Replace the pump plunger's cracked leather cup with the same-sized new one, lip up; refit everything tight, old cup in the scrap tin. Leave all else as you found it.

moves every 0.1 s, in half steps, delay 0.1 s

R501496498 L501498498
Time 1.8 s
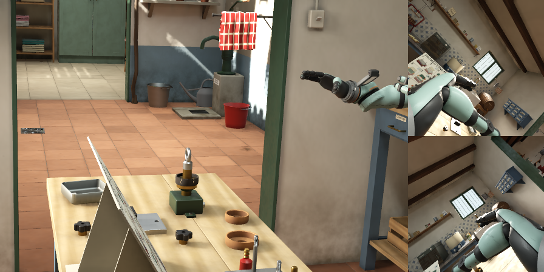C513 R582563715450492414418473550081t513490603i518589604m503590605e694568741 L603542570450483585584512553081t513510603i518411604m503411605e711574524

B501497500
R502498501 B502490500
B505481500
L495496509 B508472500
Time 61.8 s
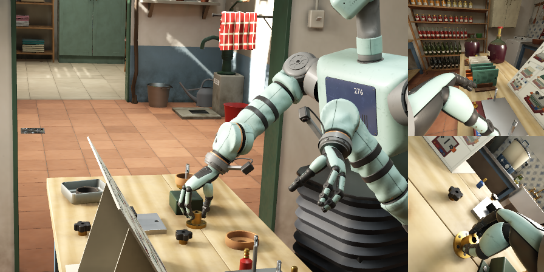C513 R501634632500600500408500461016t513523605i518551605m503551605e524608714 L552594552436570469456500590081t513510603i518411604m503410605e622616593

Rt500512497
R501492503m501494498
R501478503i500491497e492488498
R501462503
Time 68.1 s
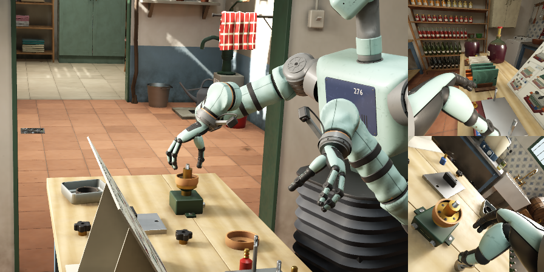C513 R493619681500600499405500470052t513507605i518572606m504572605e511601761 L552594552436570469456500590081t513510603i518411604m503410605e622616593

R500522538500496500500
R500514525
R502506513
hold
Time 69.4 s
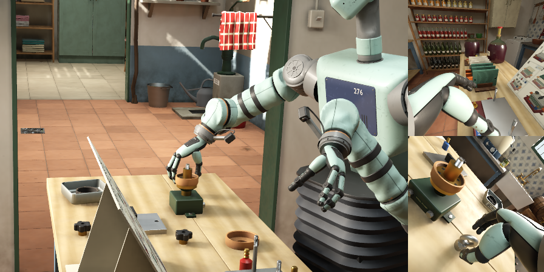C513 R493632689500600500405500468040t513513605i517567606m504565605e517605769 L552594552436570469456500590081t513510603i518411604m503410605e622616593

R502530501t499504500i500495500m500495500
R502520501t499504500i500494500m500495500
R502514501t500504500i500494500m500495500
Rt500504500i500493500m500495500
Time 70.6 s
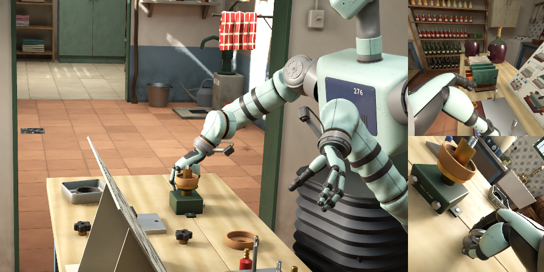C513 R493638689500600500405500468019t513520605i518552606m504551606e519608770 L552594552436570469456500590081t513510603i518411604m503410605e622616593

hold
Rm500498499
hold
hold
R502494501
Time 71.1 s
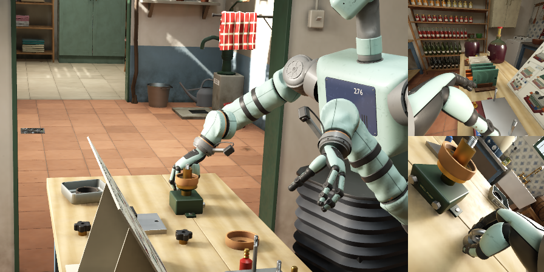C513 R493638689500600500405500468017t513521605i518551606m504551605e519608770 L552594552436570469456500590081t513510603i518411604m503410605e622616593

R502478501t501511497
R503458499502498501500m500497499
R502444492502496501500
R503430481500492500500t501511497i499491497
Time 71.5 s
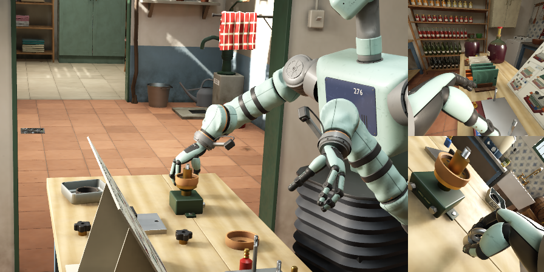C513 R493631688500600500406500467017t513522605i518551606m504551605e516605768 L552594552436570469456500590081t513510603i518411604m503410605e622616593

R502414470500486500500t501512497i499490497
R503404461500482500500t502513497
R505398455500480500500
R504402453500480500500
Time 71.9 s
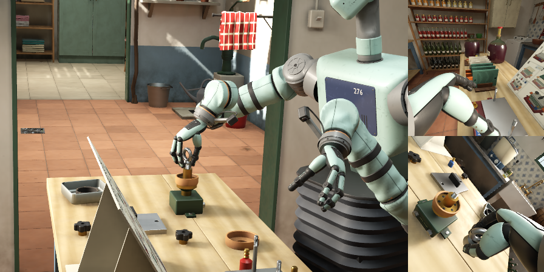C513 R493611680500600500411500455017t513522605i518551606m504551605e508595759 L552594552436570469456500590081t513510603i518411604m503410605e622616593

R505422444500476500500
R505446435498470499500
R504472437498470499500
R505490444500474500500e507516447
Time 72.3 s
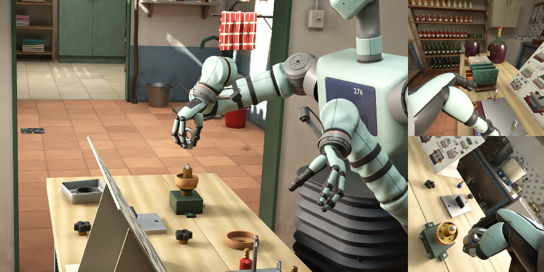C513 R494600666500600500422500438017t513522605i519551606m504551605e504589746 L552594552436570469456500590081t513510603i518411604m503410605e622616593

R505500460500482500500
R503504477497488501500
R502504492
hold
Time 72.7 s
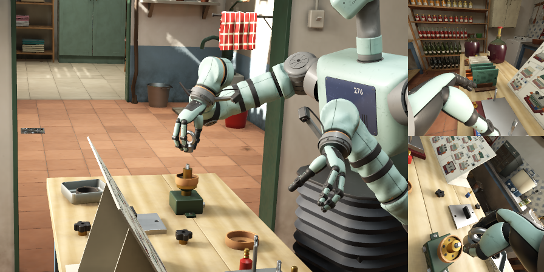C513 R494601660500600500428500430017t513522605i519551606m504551605e505592741 L552594552436570469456500590081t513510603i518411604m503410605e622616593

hold
hold
R502512501
R501526503
R501530503
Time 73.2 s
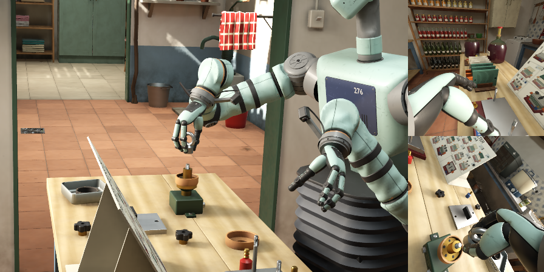C513 R494603660500600500428500430017t513522605i519551606m504551605e506594742 L552594552436570469456500590081t513510603i518411604m503410605e622616593

R502524501
R502518501
R504512502
R503508504
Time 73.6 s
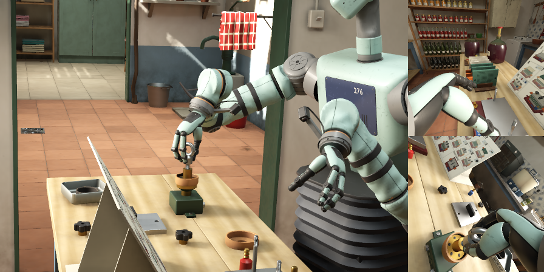C513 R494609660500600500428500430017t513522605i519551606m504551605e508598743 L552594552436570469456500590081t513510603i518411604m503410605e622616593

R501506503500506500500
R501502503500540500500
R501498503500572500500
R502498501500566500500t502512497i498489496m500496498e499492454
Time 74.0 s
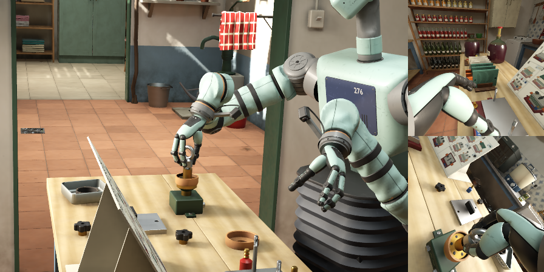C513 R494610660500600500416500446017t513522605i519552607m504552605e508597739 L552594552436570469456500590081t513510603i518411604m503410605e622616593

R502498501500550500500
R503498499500560500500e474430468
R504498500503576499500e455362465
R503498504503566499500e468368467
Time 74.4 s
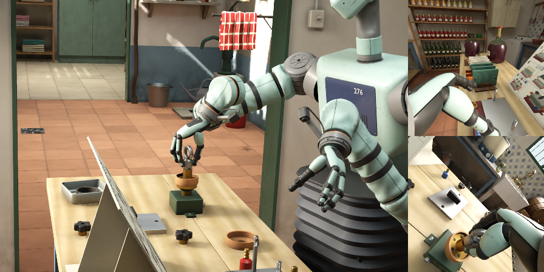C513 R494610659500600500400500490017t511522604i517551606m503552605e503581732 L552593552436570469456500590081t513510603i518411604m503410605e622616593

R500496504500546500500e486412475
R500496504500524500500
hold
hold
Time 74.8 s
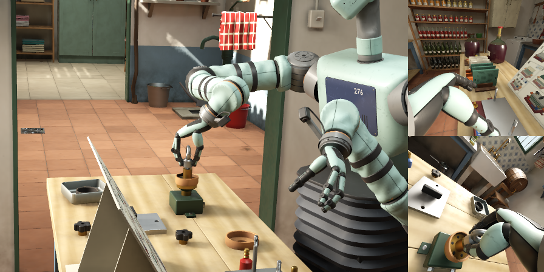C513 R494610660499600500402499519017t512522605i517551606m503552605e501569728 L552594552436570469456500590081t513510603i518411604m503410605e622616593

Rt503509498i500492498m500497499e500498500
Rt501503499i500497499m500499499
R501494503t499500500i500501500m500501500e500490500
R501494503500498500500t499499500i499501500m500502500e499486502
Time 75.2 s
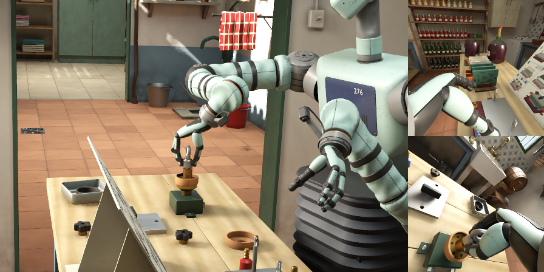C513 R494610660500600500402500519018t512521605i518552606m503552605e501567728 L552594552436570469456500590081t513510603i518411604m503410605e622616593

R503488504500486500500t500499500i499502500m500503500e496494512
R503484504500470500500t500498500i500503500m500503500e495502522
R504482502500464500500t500495500i500507499m500506500
R503478504498464499500t500490500i500514499m500511501
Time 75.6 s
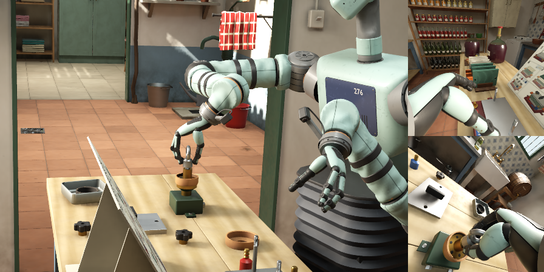C513 R494608660500600501400500504023t512519605i517555606m503555605e500566732 L552594552436570469456500590081t513510603i518411604m503410605e622616593

R503478504498464499500t501486500i500516499m500515500
R503480504499466502500i500514500m500514500
R501488503499480502500t501494500i500507500
R501494503500494500500
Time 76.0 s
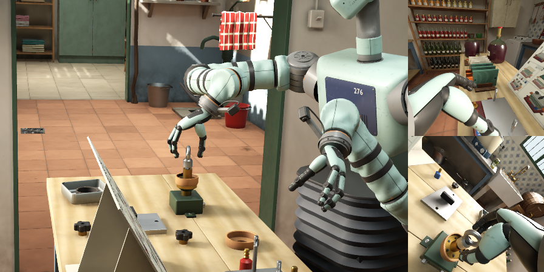C513 R494604660499600500402499479052t512506605i517571606m503570605e499570738 L552594552436570469456500590081t513510603i518411604m503410605e622616593

R502496501
hold
hold
hold
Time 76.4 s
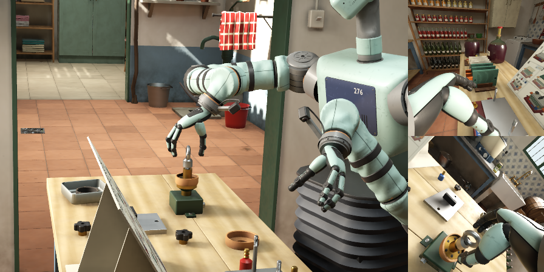C513 R494604660500600500402500478054t513506605i517573606m503572605e499570738 L552594552436570469456500590081t513510603i518411604m503410605e622616593

R505494491
R505494482
R495500488
R485504499
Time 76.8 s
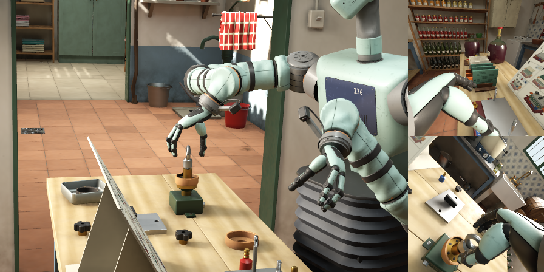C513 R494604658500600500402500478054t513506605i517573606m503572605e500570735 L552594552436570469456500590081t513510603i518411604m503410605e622616593

R478504502498498499500
R478502502
R481498497500500500500
R485496490
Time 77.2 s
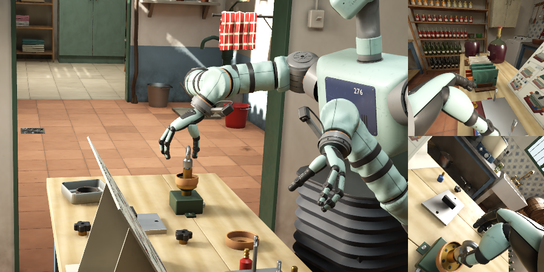C513 R489605657501600500403501477054t513506605i517573606m503572605e500571736 L552594552436570469456500590081t513510603i518411604m503410605e622616593

R489496487
R486496488
R481498492t502504500
R476498499t502506500
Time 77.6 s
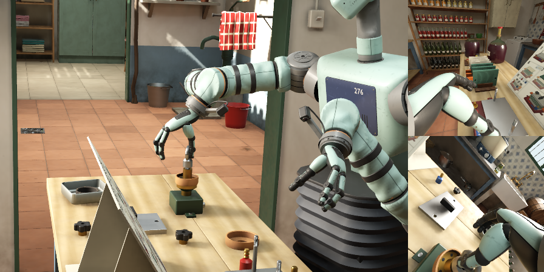C513 R486605655501600500403501477059t512501604i517573606m503572605e500572734 L552593552436570469456500590081t513510603i518411604m503410605e622616593

R475498509t501508500
R478498520t500508500
R489498530t498507500
R501498537t497505500
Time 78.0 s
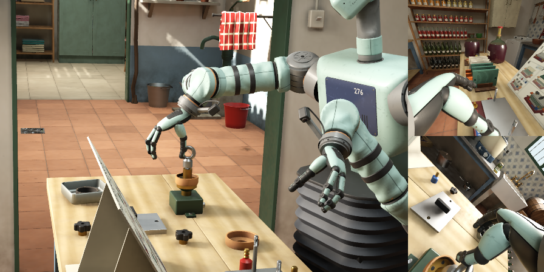C513 R481605657500600500403500478051t517509604i517573606m503572605e500572737 L552594552436570469456500590081t513510603i518411604m503410605e622616593

R516498533t495502500
R528498524t495499500
R535498507t496495500
R536498492t498493500e502506483
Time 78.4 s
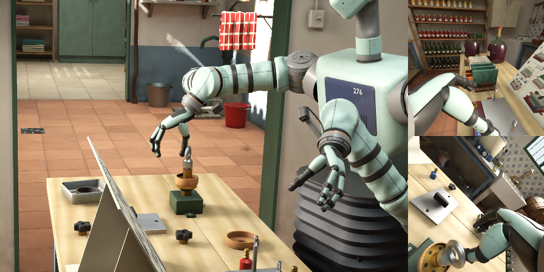C513 R485605662500600500403500478046t511514604i517573606m503572605e499572741 L552593552436570469456500590081t513510603i518411604m503410605e622616593

R526498475t500492500
R513498466t502492500
R497498467t504494500
R483496473t506497500
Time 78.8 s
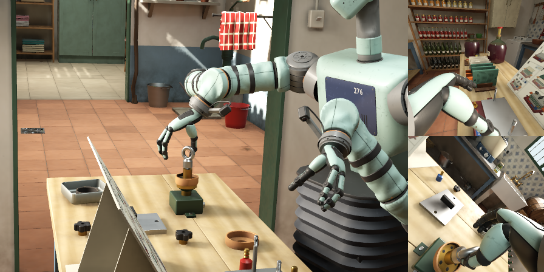C513 R488605656500600500403500477057t507503604i517573606m503572605e500572735 L552593552436570469456500590081t513510603i518411604m503410605e622616593

R472498485t507500500
R466498500t507503501
R470498518t505505500
R479498532
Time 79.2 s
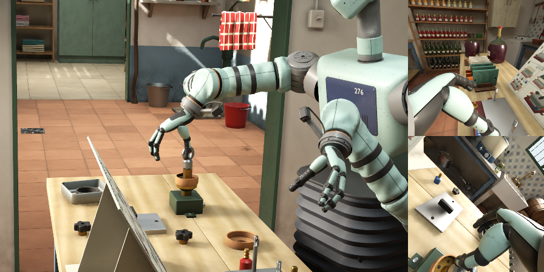C513 R482605655501600500403501477059t517501604i517573606m503572605e500573735 L552594552436570469456500590081t513510603i518411604m503410605e622616593

R497498537t498506500
R513498536t495505501
R529498526t493502501
R536498512t492498500
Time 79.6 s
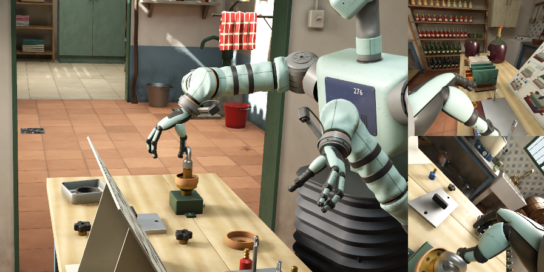C513 R483606662500600500402500478048t516512605i517573606m503572605e500573741 L552594552436570469456500590081t513510603i518411604m503410605e622616593

R537496494t495494500
R530496477t498493499
R515498467t501493500
R501498464t503494500
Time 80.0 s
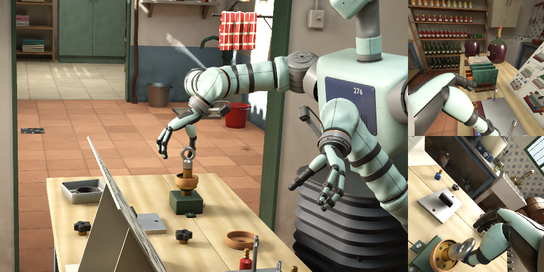C513 R488606658500600500403500477053t507507604i517573606m503572605e500572737 L552593552436570469456500590081t513510603i518411604m503410605e622616593

R485498472t505496500
R473498483t507500500
R467498498t508503501
R468498515t505505501
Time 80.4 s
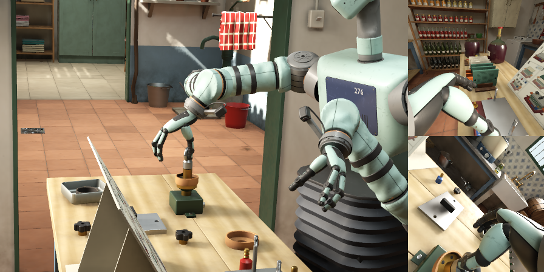C513 R484606654501600500403501477060t514500604i517573606m503572605e500573734 L552594552436570469456500590081t513510603i518411604m503410605e622616593

R478498529t501506500
R494498537t498507500
R510498537t496506500
R525496529t494502500
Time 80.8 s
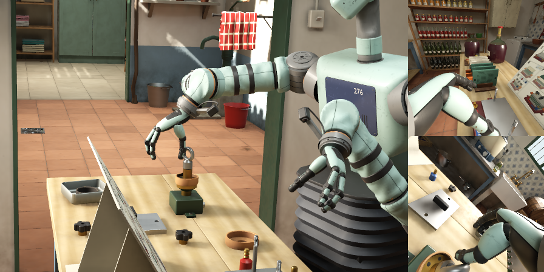C513 R482606660500600500402500478050t518510604i517573606m503572605e500573740 L552594552436570469456500590081t513510603i518411604m503410605e622616593

R534496513t493498500
R533498497t495495500
R525498486t498494500
R518498482t500493500
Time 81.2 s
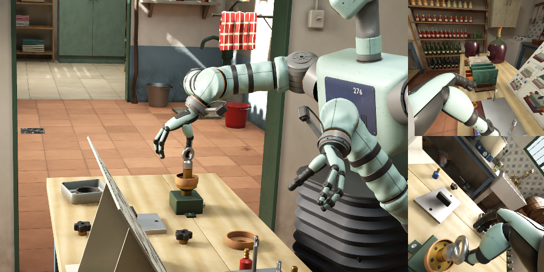C513 R487606661500600500403500477050t509510604i517573606m503572605e500572740 L552593552436570469456500590081t513510603i518411604m503410605e622616593

R512498486t502493500
R505496494t504495500
Rt505497500
Rt506499500
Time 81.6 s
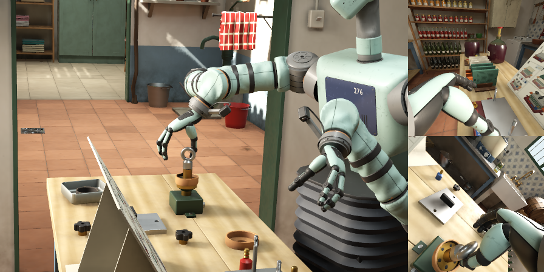C513 R488606659500600500403500477056t508504604i517573606m503572605e500572738 L552594552436570469456500590081t513510603i518411604m503410605e622616593

R502496496t507500500
R503496490
R501496480t507501501
R494498477
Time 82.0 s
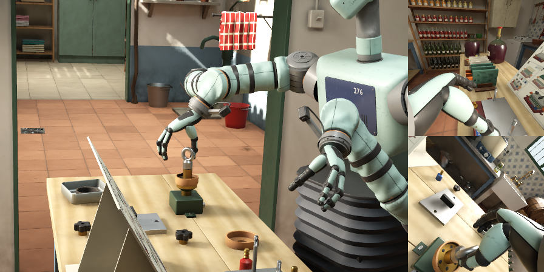C513 R488606657500600500403500477057t511503604i517573606m503572605e500572736 L552593552436570469456500590081t513510603i518411604m503410605e622616593

R484498478t507503501
R474498489t506505501e504514488
R468498501t503508500
R473498517t500508500
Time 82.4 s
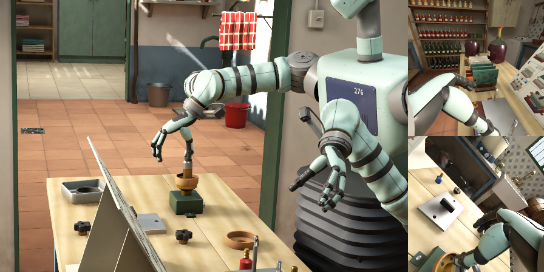C513 R483606654501600500403501477058t519502605i517573606m503572605e501574734 L552594552436570469456500590081t513510603i518411604m503410605e622616593

R483496532t497507500
R499496536t495505500
R513498532t494503500
R522498523t493500500
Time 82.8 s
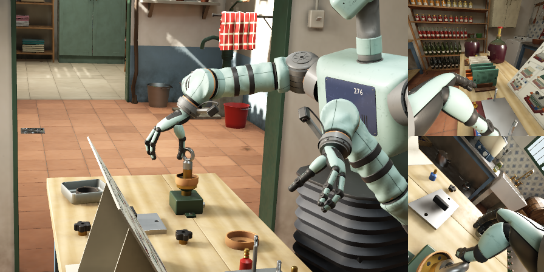C513 R482606660500600500402500478048t518512605i517573606m503572605e500574740 L552594552436570469456500590081t513510603i518411604m503410605e622616593

R525498513t493497500
R527498505t494494500
R527498496t497492500
R522496489t499491500
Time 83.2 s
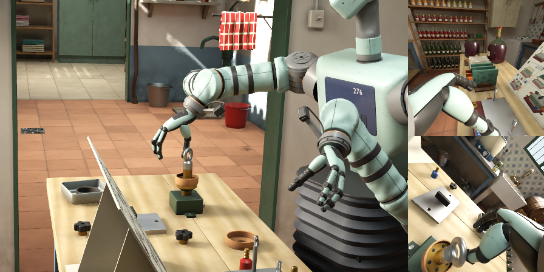C513 R486606661500600500403500478049t509511605i517573606m503572605e500573741 L552593552436570469456500590081t513510603i518411604m503410605e622616593

R515496488t502492500
R511498492t503493500
R510496498t505495500
R522492514t506497500
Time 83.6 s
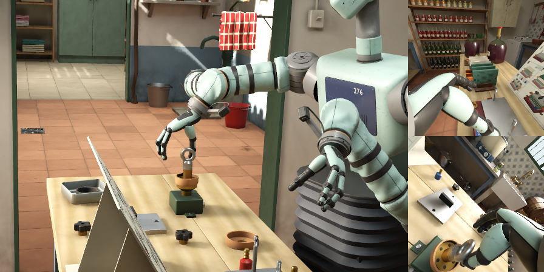C513 R488606660500600500403500477056t508504604i517573606m503572605e500573739 L552594552436570469456500590081t513510603i518411604m503410605e622616593

R534488525500498500500t506499500
R527486517500484500500t503502500
R514488503500470500500t500503500
R507490495500464500500t499503500
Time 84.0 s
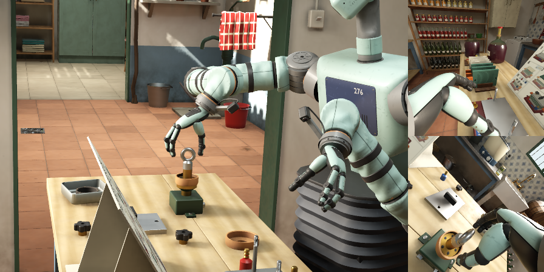C513 R493604663500600500406500466056t514504604i517573606m503572605e500573743 L552594552436570469456500590081t513510603i518411604m503410605e622616593

R505488491500464500500
R505488491500464500500
R505490494500460500500
R504494497500448500500e507530522
